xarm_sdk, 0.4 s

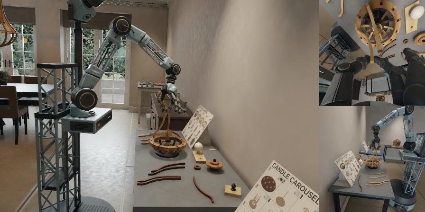R 553 220 321, -11 -32 -94, 92 -39 2, 3, tips 0 -14 176, 30 95 176, 0 12 178, -30 94 176. Base. Camera 655 -1475 674, -8 98 -20, 99 10 5
arm.set_servo_cartesian([553.4, 219.9, 321.1, 178.7, 19.8, 66.5])
arm.set_gripper_position(18)
arm.move_thumb(0.0, -14.3, 175.6)
arm.move_index(30.3, 94.6, 176.4)
arm.move_middle(0.0, 12.2, 178.0)
arm.move_ring(-30.3, 93.9, 176.0)
base.move(0.0, 0.0, 0.0)

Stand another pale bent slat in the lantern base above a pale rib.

arm.set_servo_cartesian([553.4, 219.6, 315.9, 178.7, 19.8, 66.6])
arm.set_gripper_position(0)
arm.move_thumb(0.0, -2.7, 170.8)
arm.move_index(30.3, 95.1, 176.3)
arm.move_middle(0.0, -6.6, 169.3)
arm.move_ring(-30.3, 94.0, 175.9)
